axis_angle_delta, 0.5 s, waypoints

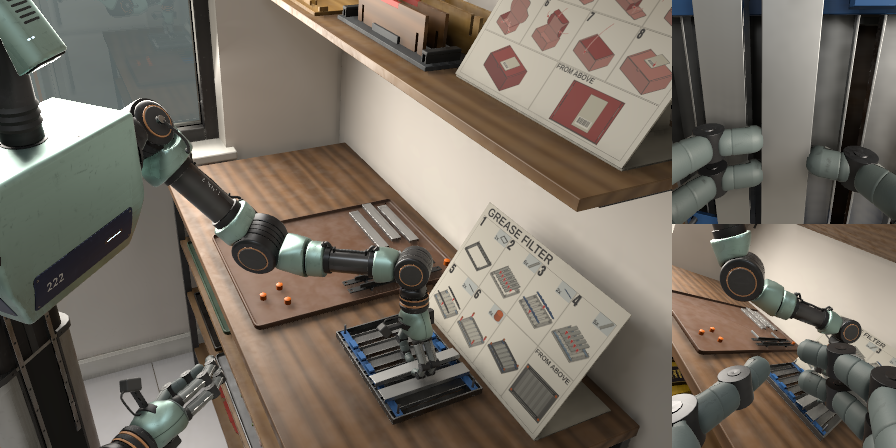R 356 -43 254, 6 100 -1, 84 -4 53, 18, tips 0 -18 146, 12 17 147, -12 17 147. L 620 319 22, 15 -15 -98, -68 70 -22, 23, tips 0 21 129, 12 -19 130, -12 -19 130. Base. Camera 787 -629 974, -30 79 -53, 93 36 2

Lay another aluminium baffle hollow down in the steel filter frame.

right position: 0.0 0.0 0.0; rotation: -0.27 -0.96 0.05 0.1; thumb: 0.0 0.1 0.0; index: 0.0 0.0 0.0; middle: 0.0 0.0 0.0
left position: 0.0 0.0 0.0; gripper: 3.2; thumb: 0.0 0.5 0.0; index: 0.0 -0.5 0.0; middle: 0.0 -0.4 0.0
base: 0.0 0.0 0.0
